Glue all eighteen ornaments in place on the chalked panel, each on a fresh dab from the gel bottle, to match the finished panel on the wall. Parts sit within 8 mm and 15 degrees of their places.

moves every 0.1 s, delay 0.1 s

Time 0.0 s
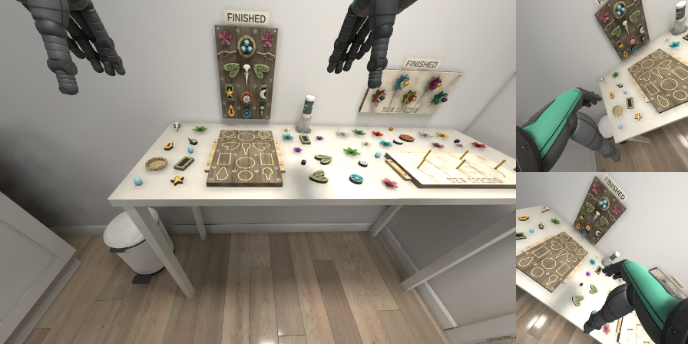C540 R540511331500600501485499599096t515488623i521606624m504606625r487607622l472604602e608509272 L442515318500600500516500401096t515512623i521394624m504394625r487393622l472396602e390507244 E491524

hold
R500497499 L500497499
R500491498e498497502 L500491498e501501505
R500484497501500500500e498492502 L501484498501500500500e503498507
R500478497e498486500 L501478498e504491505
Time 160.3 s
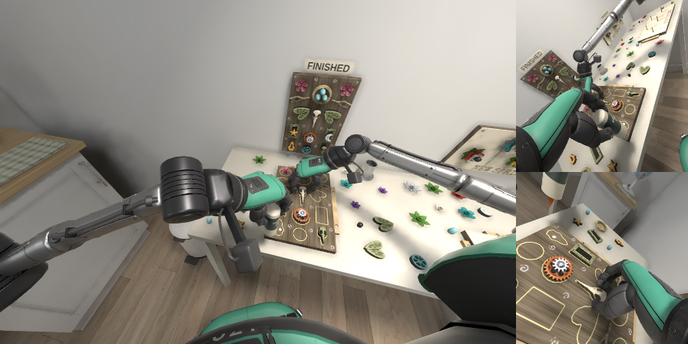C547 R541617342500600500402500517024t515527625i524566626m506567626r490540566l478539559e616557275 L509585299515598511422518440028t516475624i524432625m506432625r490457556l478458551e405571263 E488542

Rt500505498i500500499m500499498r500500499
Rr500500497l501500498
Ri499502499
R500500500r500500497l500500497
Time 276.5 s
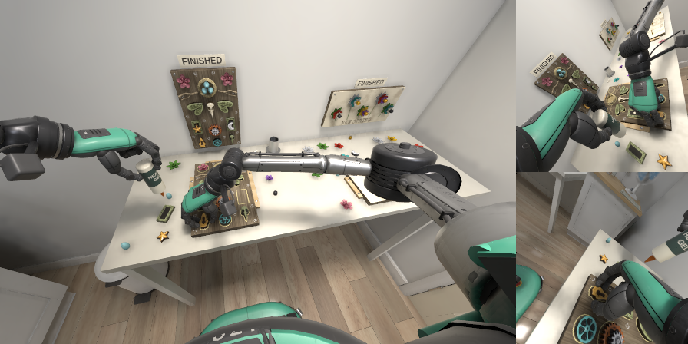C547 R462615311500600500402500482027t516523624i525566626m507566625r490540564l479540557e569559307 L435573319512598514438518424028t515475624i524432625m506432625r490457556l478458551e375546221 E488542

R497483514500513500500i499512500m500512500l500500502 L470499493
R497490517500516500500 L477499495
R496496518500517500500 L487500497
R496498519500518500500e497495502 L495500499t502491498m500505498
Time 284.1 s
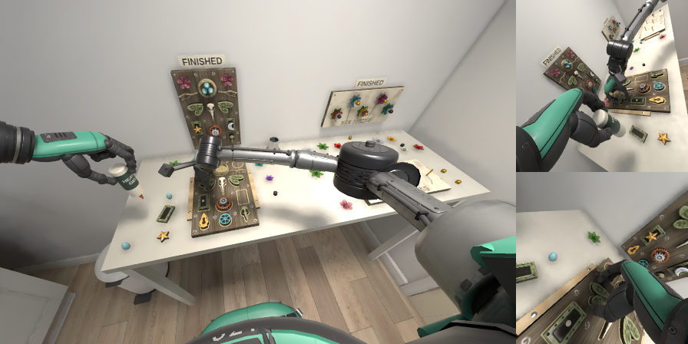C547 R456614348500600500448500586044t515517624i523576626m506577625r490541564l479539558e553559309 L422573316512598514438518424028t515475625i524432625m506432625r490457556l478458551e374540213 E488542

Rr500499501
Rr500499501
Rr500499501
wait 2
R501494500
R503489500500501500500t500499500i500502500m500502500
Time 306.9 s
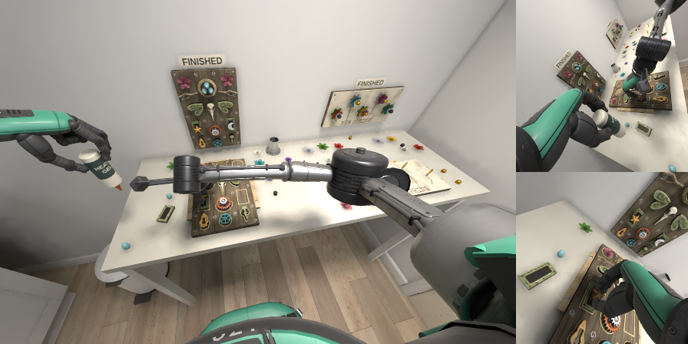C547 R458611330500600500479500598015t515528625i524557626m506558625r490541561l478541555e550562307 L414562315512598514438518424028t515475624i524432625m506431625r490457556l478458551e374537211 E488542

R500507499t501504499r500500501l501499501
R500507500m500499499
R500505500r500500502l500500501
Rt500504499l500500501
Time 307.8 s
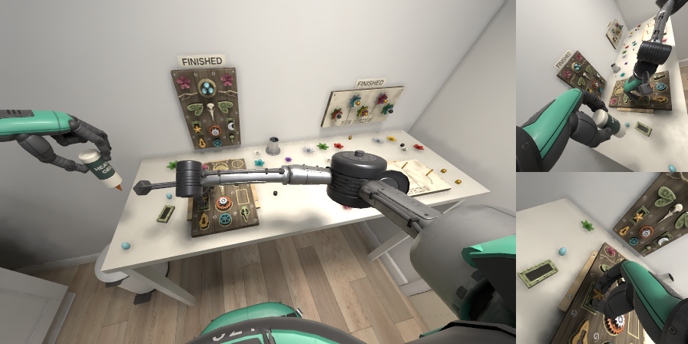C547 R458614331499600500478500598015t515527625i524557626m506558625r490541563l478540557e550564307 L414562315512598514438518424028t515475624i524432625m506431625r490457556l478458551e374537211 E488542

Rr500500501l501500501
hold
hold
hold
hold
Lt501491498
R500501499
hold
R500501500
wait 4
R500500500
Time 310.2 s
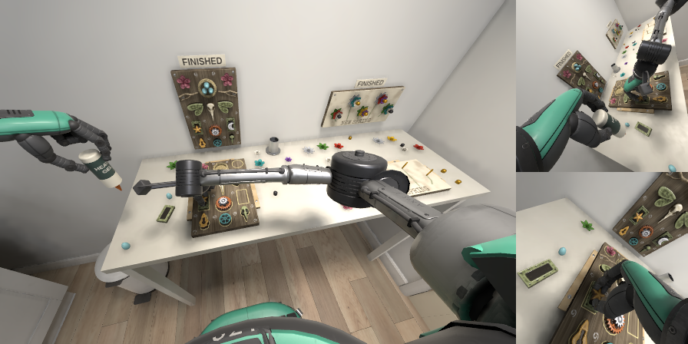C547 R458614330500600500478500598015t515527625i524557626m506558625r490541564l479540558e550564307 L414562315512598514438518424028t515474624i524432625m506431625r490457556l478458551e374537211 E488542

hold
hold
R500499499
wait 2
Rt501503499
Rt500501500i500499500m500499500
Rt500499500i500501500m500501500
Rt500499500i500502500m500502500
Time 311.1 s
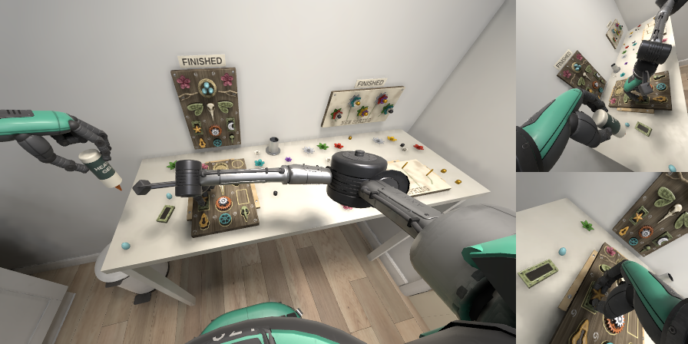C547 R458613330500600500478500598016t515526625i524557627m506558626r490541564l479540558e550564307 L414562315512598514438518424028t515474624i524432625m506431625r490457556l478458551e374537211 E488542

Rt500498500i500502500m500503500
Rt500497500i500503500m500503500
Rt500499500 Lt502491498
Rt500502500i500503500m500503500
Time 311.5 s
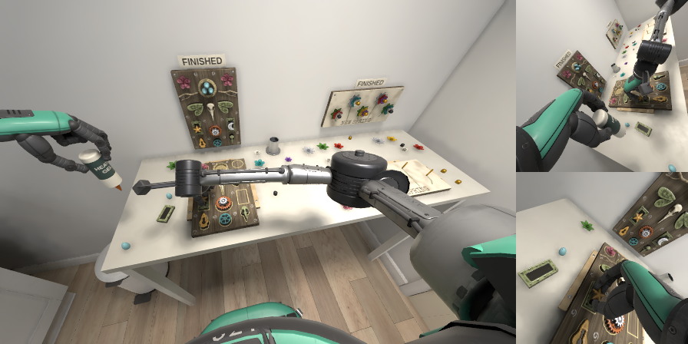C547 R458613330500600500478500598021t515525625i524560626m506561626r490541564l479540558e550564307 L414562315512598514438518424028t515474624i524432625m506431625r490457556l478458551e374537211 E488542

Rt500504500i499504499r500500501l500500501
Rt500505500
Rr500499501
Rr500499501
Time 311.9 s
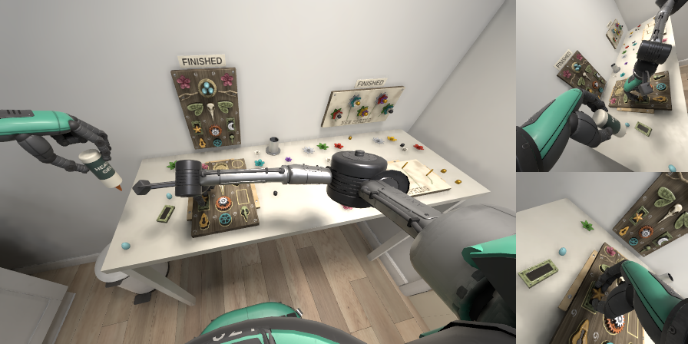C547 R458613330500600500478500598021t515528625i524564626m506564626r490541565l479540559e550564307 L414562315512598514438518424028t516474624i524432625m506431625r490457556l478458551e374537211 E488542

hold
R500498500i500499500
R500492500
R501486499500498500500t500498500i500502500m500503500
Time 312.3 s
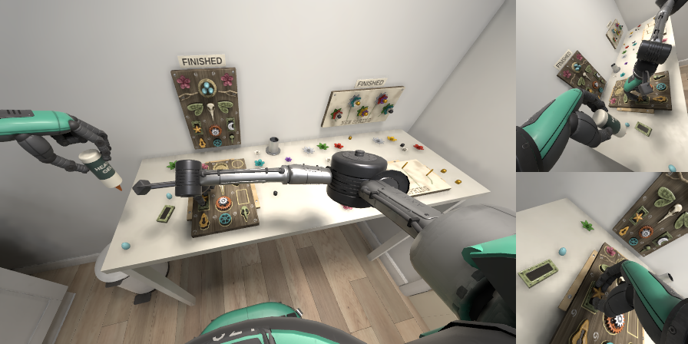C547 R458613330500600500478500598020t515529625i523564625m506564626r490540566l479540559e550564307 L414562315512598514438518424028t516474624i524432625m506431625r490457556l478458551e374537211 E488542

R502486496500492500500t500494500i500506500m500506500
R502489494500486500500e513491504
R502494492500483500500l500499501
R503498491500481500500
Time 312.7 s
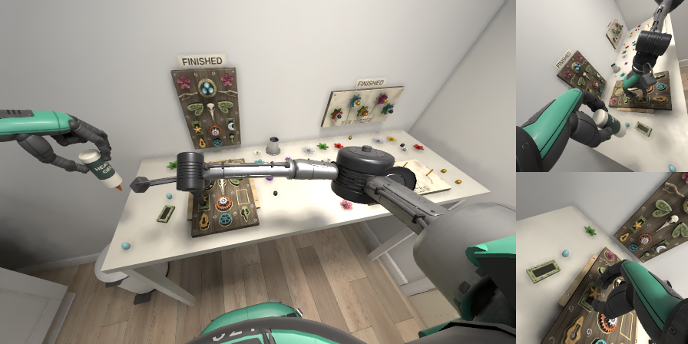C547 R458608329500600500467500594029t515525625i523569625m506569626r490540566l479540559e553561308 L414562315512598514438518424028t516474624i524432625m506431625r490457556l478458551e374537211 E488542

R502500491500481500500
R502499492500481501500 Lt500492498
R502499491499481501500
R503500491499481500500
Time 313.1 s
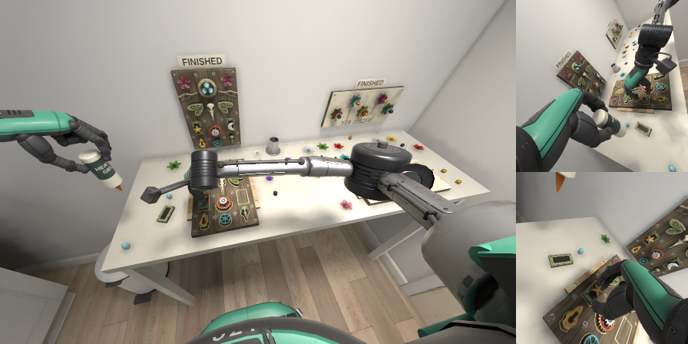C547 R459607325500600500442500581031t515524625i523570625m506570626r490540566l478539560e560560308 L414562315512598514438518424028t516474624i524432625m506431625r490457556l478458551e374537211 E488542

R502500491500481500500e513494501
R502500491500481501500e512493501
R502499492500482501500
R502500491500482500500
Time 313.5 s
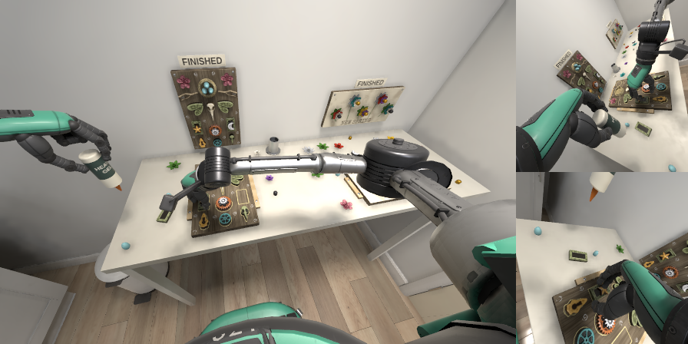C547 R460607321500600500421500561031t515524625i523570625m506570626r490540566l478539560e565557309 L414562315512598514438518424028t516475624i524432625m506431625r490457556l478458551e374537211 E488542

R503500491500481500500
R502501492499481500500
R502502493499481500500
R502503493500481501500
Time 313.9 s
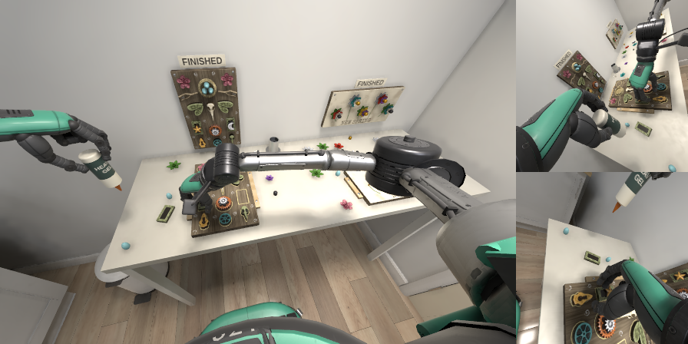C547 R461608317500600500407500536031t515524625i523570625m506570626r490540566l478539560e569556309 L414562315512598514438518424028t516475624i524432625m506431625r490457556l478458551e374537211 E488542

R502504493500481501500
R502505493500481500500
R502505494500481500500
R501505493500481500500e497499501
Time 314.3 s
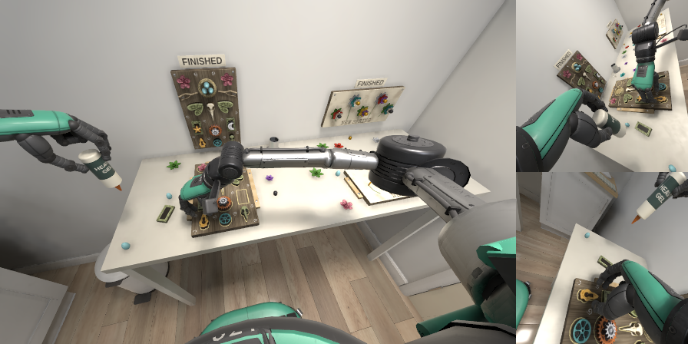C547 R462610315500600500400500508031t515524625i523570625m506570626r490540566l478539560e570555308 L414562315512598514438518424028t516475624i524432625m506431625r490457556l478458551e374537211 E488542

R501505494500482500500e496500501
R501505494500483501500e496502500
R501504495499488501500
R501502497500492500500
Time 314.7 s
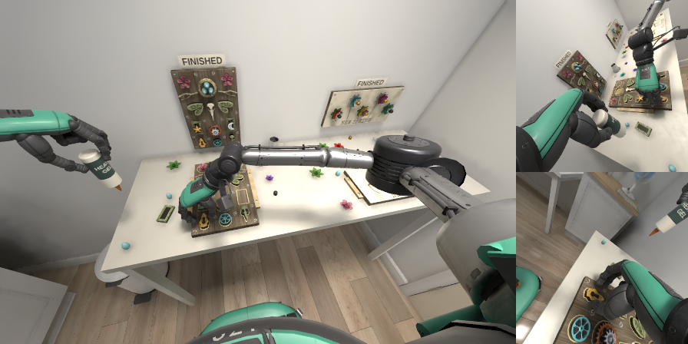C547 R462612311499600500402499479031t515524625i523570625m506570626r490540566l478539560e568556309 L414562315512598514438518424028t516475624i524432625m506431625r490457556l478458551e374537211 E488542

Lt499492498
hold
hold
hold
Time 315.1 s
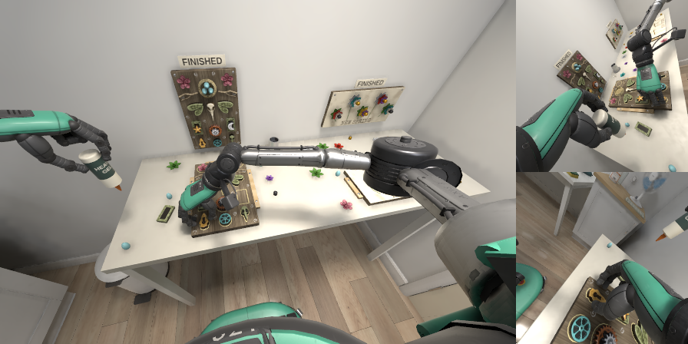C547 R462613311500600500403500474031t515524625i523570625m506570626r490540566l478539560e568556309 L414562315512598514438518424028t515475624i524432625m506431625r490457556l478458551e374537211 E488542

hold
R500502500500502500500
R500504500500503500500
R501507500
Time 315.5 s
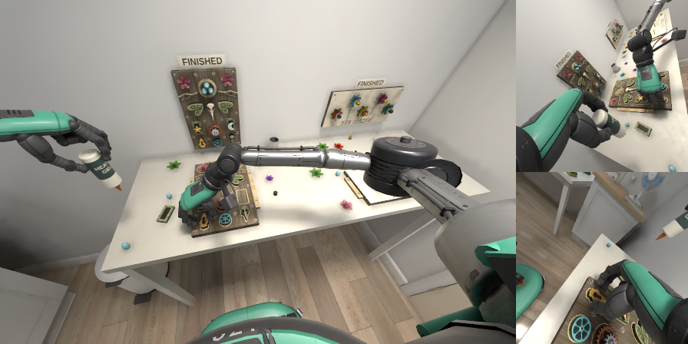C547 R462613311500600500403500476031t515524625i523570625m506570626r490540566l478539560e568556309 L414562315512598514438518424028t514475624i524432625m506431625r490457556l478458551e374537211 E488542

R500509500
R500509500
R500506500
hold
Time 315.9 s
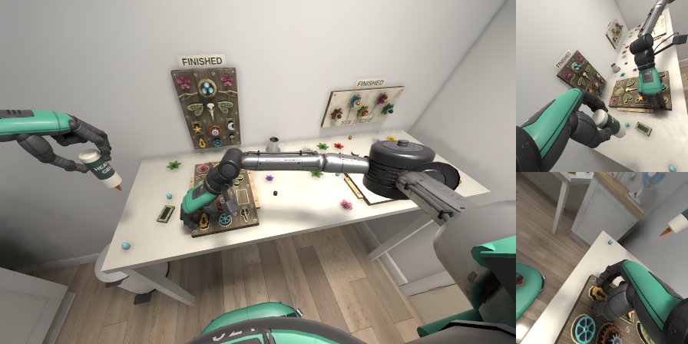C547 R462617311500600500403500477031t515524625i523570625m506570626r490540566l478539560e568558308 L414562315512598514438518424028t514475624i524432625m506431625r490457556l478458551e374537211 E488542

hold
Rt500504500i500497500m500497500 Lt501491498
Rt500510500i500491500m500491500
Rt500510500i500490500m500491500
Rt500508498i500498499m500498499r500500499l501501499
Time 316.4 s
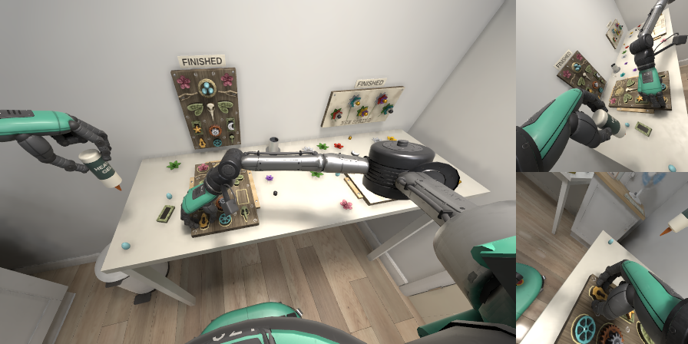C547 R462617311500600500403500477026t515525625i523566626m506566626r490540566l478539560e567558308 L414562315512598514438518424028t514475624i524432625m506431626r490457556l478458551e374537211 E488542

Rm500499498r500500497l501501498
Rl501500497
Ri500499500m500498499r500500497l500500497
Rr500501498
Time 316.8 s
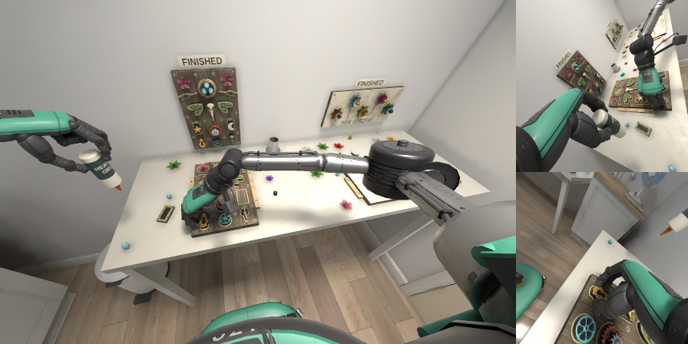C547 R462617311500600500403500477022t515528624i524565625m506565625r490540564l479539558e567558308 L414562315512598514438518424028t515474624i524432625m506431626r490457556l478458551e374537211 E488542

hold
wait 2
R500500499 Lt502492498m500505498
hold
R499499500
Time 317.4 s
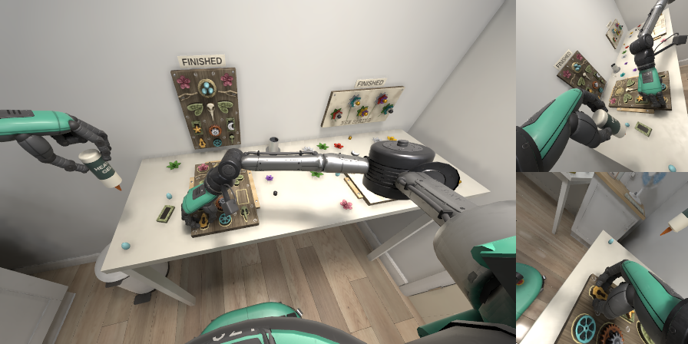C547 R462617311500600500403500477022t515528624i524564625m506565625r490541562l479539556e568558308 L414562315512598514438518424028t515475624i524432625m506432625r490457556l478458551e374537211 E488542

hold
R500498499
hold
hold
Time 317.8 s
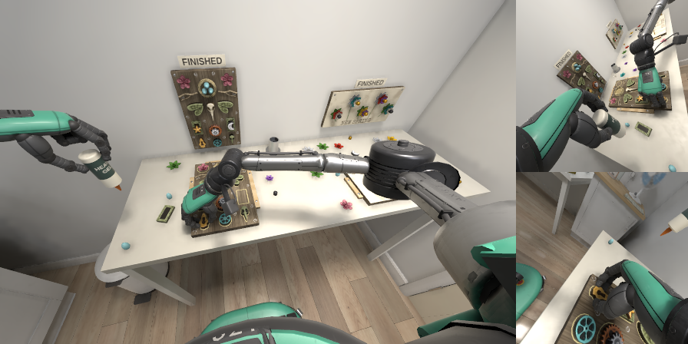C547 R462617311500600500403500477021t515528624i524564625m506565625r490541562l479539556e568558308 L414562315512598514438518424028t516475624i524432625m506432625r490457556l478458551e374537211 E488542

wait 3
R500499500
R500498500
R500497500t501505500r500501499l500501499 Lt499491498m500504499
hold
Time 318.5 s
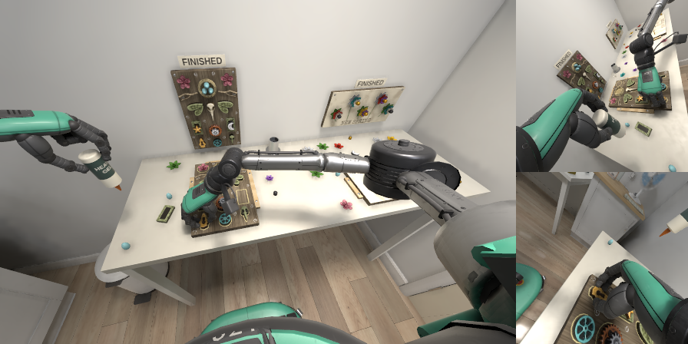C547 R462616311500600500403500476019t515530624i524564625m506564625r490541562l479540556e568558308 L414562315512598514438518424028t516475624i524432625m506432625r490457556l478458551e374537211 E488542

R499498500t500504499
R499497500i500499500m500499500
Rt500504499
hold
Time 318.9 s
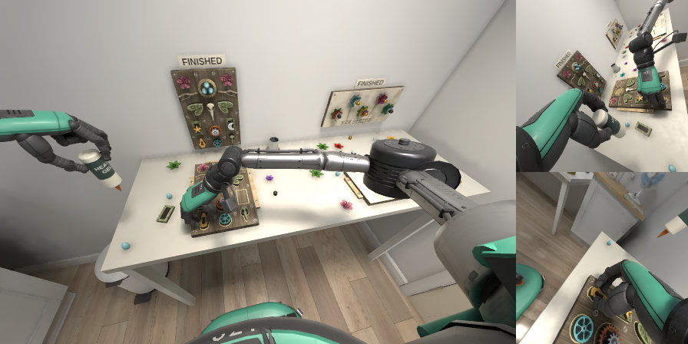C547 R462615311500600500403500477014t515533623i524563625m506563624r490541561l478540555e568558308 L414562315512598514438518424028t515475624i524432625m506432625r490457556l478458551e374537211 E488542

hold
Rm500499500
hold
Rt500501500i500499500
Rt500499500i499500500m500501500
Rt500496500i500503500m500504500r500500502l500500501
Rt500491501i500506500m500507501l501498503
Rt500491501i501507500m500506501l501499504
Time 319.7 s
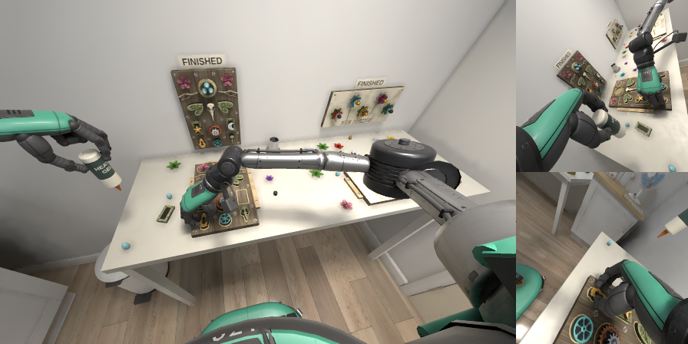C547 R462615311500600500403500477017t515532623i523564625m506564624r490541562l478540556e568558308 L414562315512598514438518424028t515475624i524432625m506432625r490457556l478458551e374537211 E488542

Rr500500502l501499503
Rt500497500r500500502l500500502
Rm500501500 Lt501492499
Rr500499501
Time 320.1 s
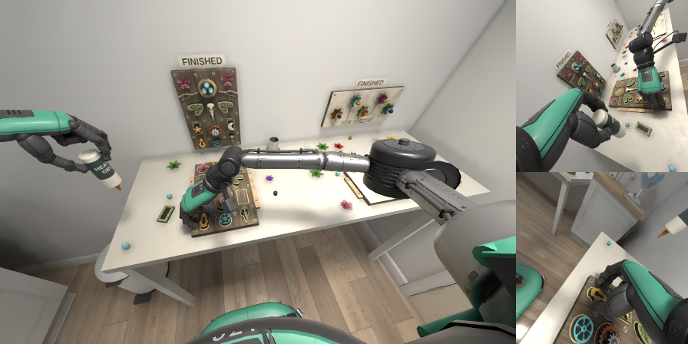C547 R462615311500600500403500477029t515525624i524570625m506569625r490541564l479539559e568558308 L414562315512598514438518424028t515475624i524432625m506432625r490457556l478458551e374537211 E488542

Rr500499501
Rr500499501
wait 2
R501492500 L507499502
R505486501t500496500i500503500m500503500 L516499504500499500500
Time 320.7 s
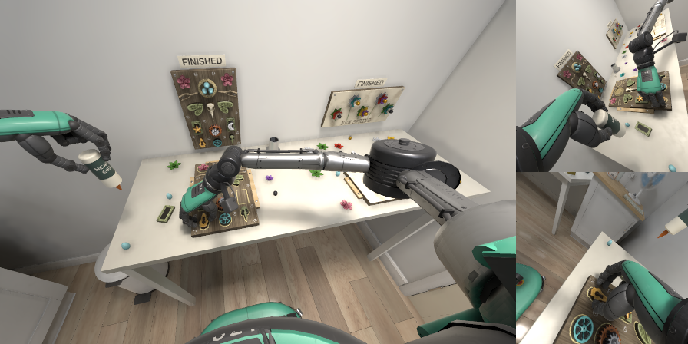C547 R462615311500600500403500477030t515524624i524570625m506570625r490540566l479539560e568558308 L414562315512598514438518424028t515475625i524432625m506432625r490457556l478458551e374537211 E488542

R520485503500503500500t500492500i500507500m500507500 L530499507500498500500
R537488506500505500500 L541499510500497500500
R548493508500506500500t500496500 L549499512500497500500
R552498508500506500500 L553499513500497500500
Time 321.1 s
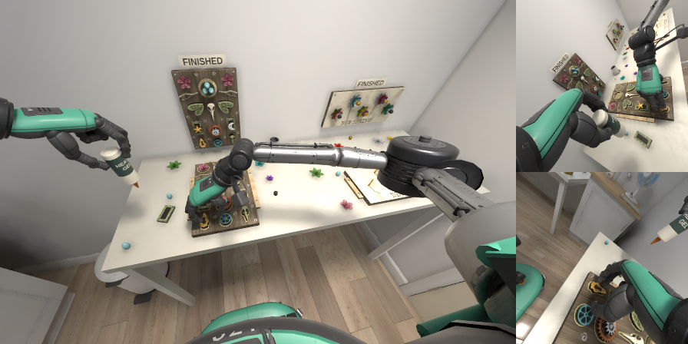C547 R471609313500600500402500480042t515518624i524576625m506575625r490540566l479539560e577555307 L426562318511598514440518422028t515475625i524432625m506432625r490457556l478458551e375542219 E488542

R553500508499506500500e546490479 L553499514500496501500
R553500508499506499500 L552500513500496501500
R552500509500507499500 L551503513501496500500
R552500509500507500500 L550508513501496500500e521511540
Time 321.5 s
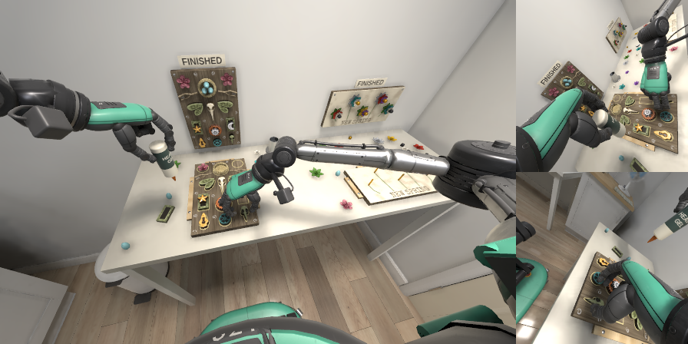C547 R494609317499600500401499490044t515517624i524577625m506577625r490540566l479539560e597551298 L449562324510599514444517419028t515475625i524432625m506432625r490457556l478458551e380551238 E488542

R553500508499506500500 L548516511500496500500e522511535
R553500509499506499500 L545524511500496500500
R552500509500507499500 L540533510500496500500
R552500509500507500500 L535538509501497500500
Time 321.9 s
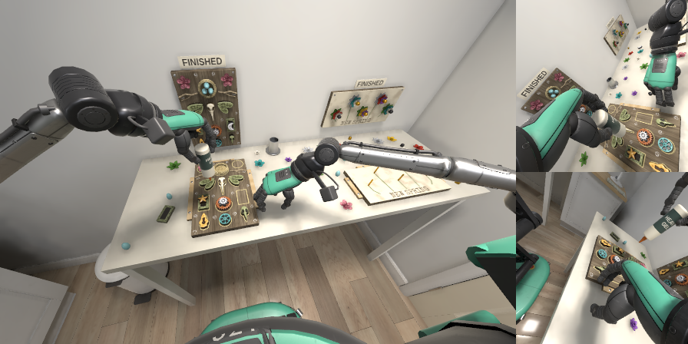C547 R517609321500600500400500500044t515517624i524577625m506577625r490540566l479539560e613546284 L470569330509599515449517415028t515475625i524432625m506432625r490457556l478458551e390557255 E488542

R552500508500506500500 L532540508501497499500
R552499509500506499500 L529539507500497499500
R553500509500507499500 L522532505500497500500
R553501509500507500500 L513524503
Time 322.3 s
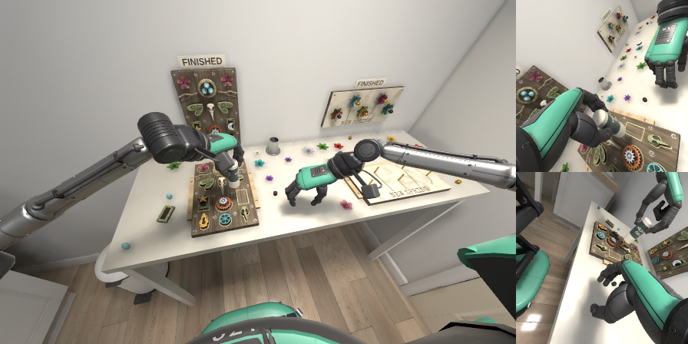C547 R540609325500600500401500510044t515517624i524577625m506577625r490540566l479539560e623540269 L484586334508598515454518413028t515475625i524432625m506432625r490457556l478458551e400566261 E488542

R552502509500507500500 L506517501
R551504509499506499500 L502511500
R548509508499506499500 L500505500
R543513508500506500500 L499501500
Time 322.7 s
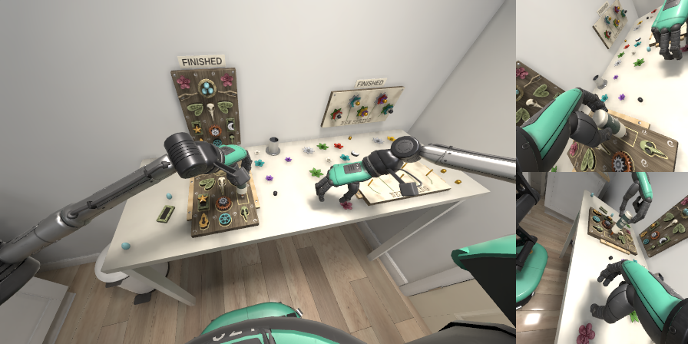C547 R563610329500600500402500520044t515517624i524577625m506577625r490540566l479539560e626534258 L488594335508598516455518412028t515475625i524432625m506432625r490457556l478458551e403570262 E488542

R531513506500505500500 L499493502
R518511503 L499487506
R508506501500501499500 L496486521
L492488538e508487516
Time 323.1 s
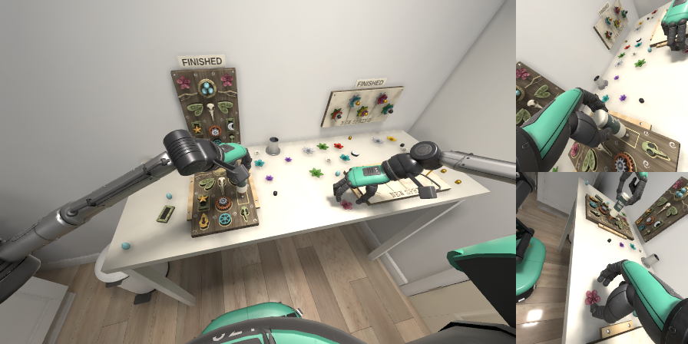C547 R578615331500600500404500527044t515517624i524577625m506577625r490540566l479539560e627534256 L488592336508598516455518412028t515475625i524432625m506432625r490457556l478458551e403569263 E488542

L491494549e512488518
L491501552e517491518
L490504553e520492518
R500500500 L490504551e521492517
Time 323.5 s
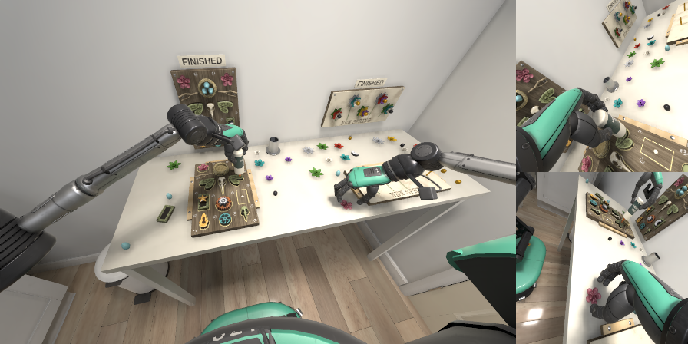C547 R578616331500600500404500527044t515517624i524577625m506577625r490540566l479539560e627533256 L484589355508599515455517412028t515475625i524432625m506432625r490457556l478458551e409564270 E488542

L491505541e519493514
L493506530
L496507517
L499508506
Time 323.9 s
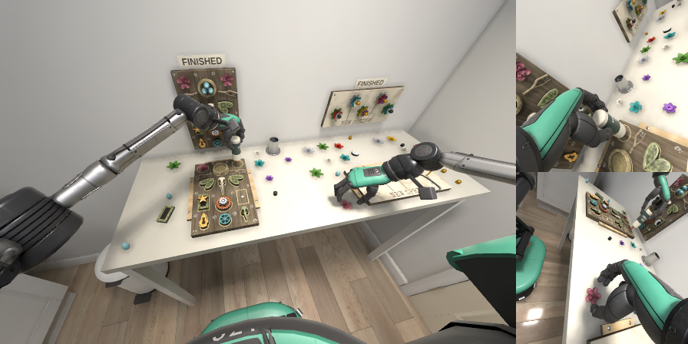C547 R578616331500600500404500527044t515517624i524577625m506577625r490540566l479539560e627534256 L480592374508599515455517412028t515475625i524432625m506432625r490457556l478458551e418561277 E488542

L499505501501499500500
hold
L500494499
L500488499
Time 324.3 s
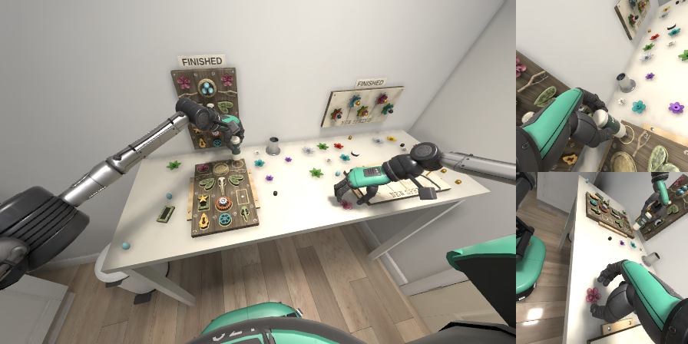C547 R578616331500600500404500527044t515517624i524577625m506577625r490540566l479539560e627534256 L480594375508598516455518412028t515475625i524432625m506432625r490457556l478458551e418562277 E488542

L500485500
L500487500
L500491500
hold
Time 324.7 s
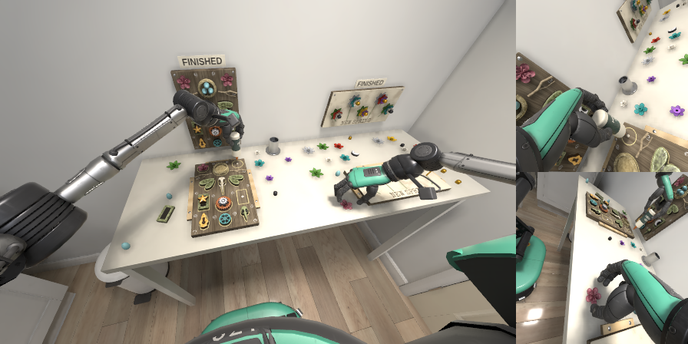C547 R578616331500600500404500527044t515517624i524577625m506577625r490540566l479539560e627534256 L480589375508598516456518412028t515475625i524432625m506432625r490457556l478458551e418560278 E488542

hold
hold
R499501498500501500500 L498497494
R499504497500502500500 L494494487
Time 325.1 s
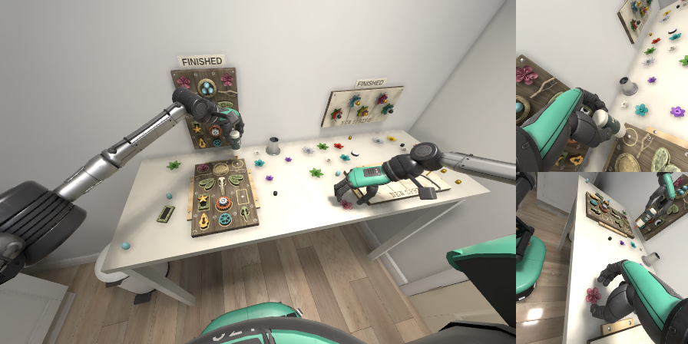C547 R578616331500600500404500527044t515517624i524577625m506577625r490540566l479539560e627534256 L480588375508598516455518412028t515475625i524432625m506432625r490457556l478458551e418560278 E488542

R499509498 L488492476
R500512499 L484492467
R500511499 L482494462
R500507499t500503500i500498500m500497500 L483497462
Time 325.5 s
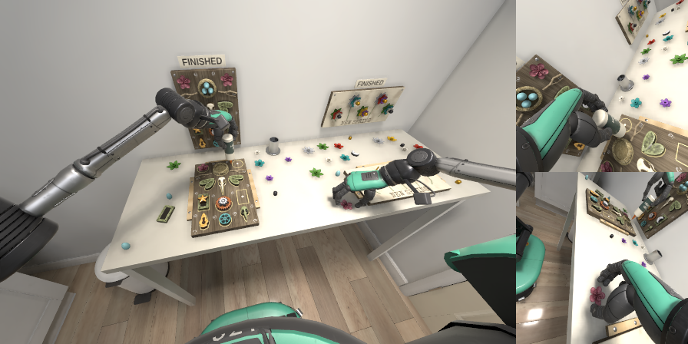C547 R578620331500600499404500529044t515517624i524577625m506577625r490540566l479539560e627534257 L475585364508598516456518412028t515475625i524432625m506432625r490457556l478458551e409561272 E488542

R500503500t500509500i500492500m500491500 L487498471
Rt500512500i500488500m500488500 L492499482
Rt500511500i500489500m500488500 L497500491
Rt500501500i499502500m500498499 Le497496499
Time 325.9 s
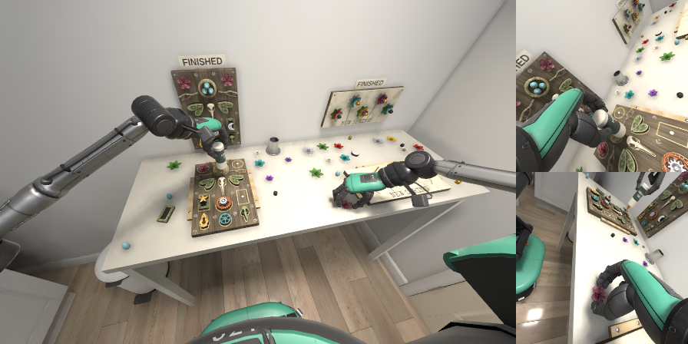C547 R578621331500600500404500529032t515522625i524568625m506571626r490540566l479539560e627535258 L470585353508598516456518412028t515475625i524432625m506432625r490457556l478458551e400563264 E488542

R501501500500500500500t500503499m500498498r500500498l500500498
Rr500500497
Rt500504499i500500499r500500497l501500497
Ri500499500r500501498
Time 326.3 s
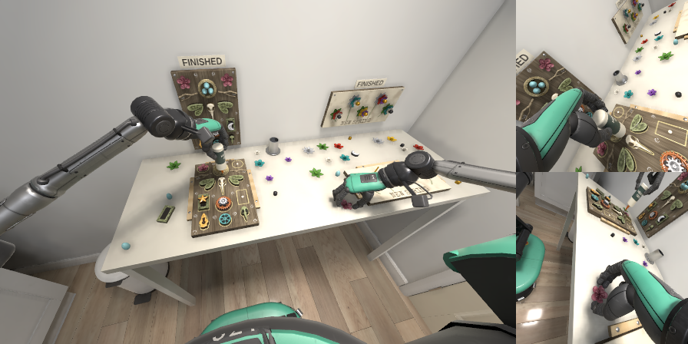C547 R578621331500600500404500529034t515522625i523571625m507571626r490540563l478539558e627535257 L470585353508598516456518412028t515475625i524432625m506432625r490457556l478458551e399562263 E488542

hold
Rr500501498l500501498
R500499500
R500493500
R498484501
R487476506500499500500
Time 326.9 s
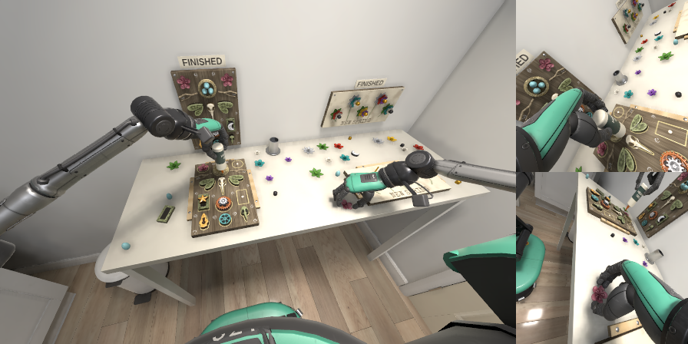C547 R578620331500600500404500529033t515522624i523570625m507571626r490541560l479540555e627534257 L470585353508598516456518412028t515475625i524432625m506432625r490457556l478458551e399562263 E488542

R473474512500498500500t500503500i500498500m500497500
R461482518500497500500t500503500m500498500
R464492518500497500500t500503500i500496500m500496500r500499506l500499505
R481498510t500504500i500496500m500495500
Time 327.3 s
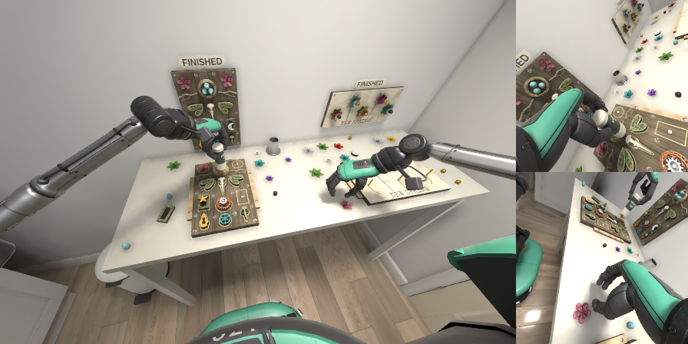C547 R567611336500600500403500526026t515526624i523569625m507567625r490541560l479540555e625536262 L470585353508598516456518412028t515475625i524432625m506432625r490457556l478458551e399562264 E488542

R496500502i500496500
Rt500503500i500495500m500497500
Rt500501500i500499500m500499500
Ri500498500m500499500
